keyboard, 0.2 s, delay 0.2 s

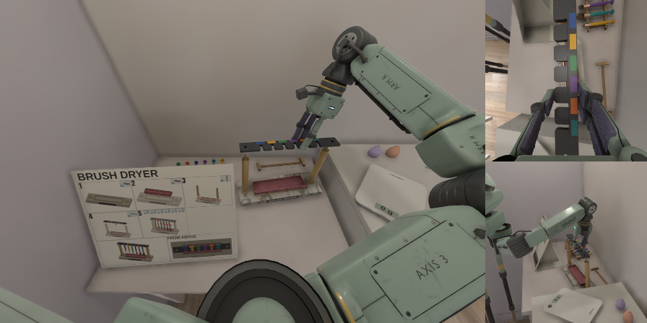R 187 312 407, -27 95 -15, -6 14 99, 39. Base. Camera 564, 0 71 71, 100 0 0

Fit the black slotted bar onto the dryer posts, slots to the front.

> x13
